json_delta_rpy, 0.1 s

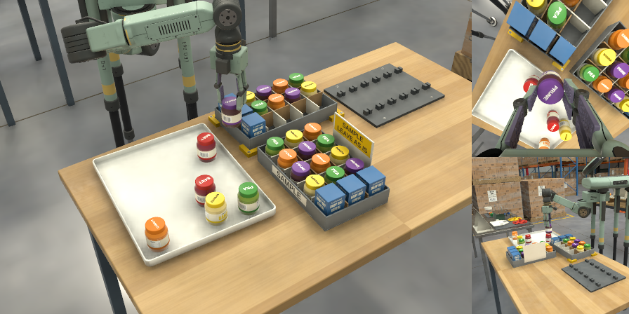R 580 243 192, 0 0 -100, 51 86 0, 46. Base. Camera 1828 131 1009, -77 7 -63, 13 99 -4

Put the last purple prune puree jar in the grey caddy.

{"arm": {"position": {"x": -11.9, "y": 19.1, "z": 1.3}, "rotation": {"roll": 0.5, "pitch": 0.0, "yaw": 0.8}, "grip": 0.32}}
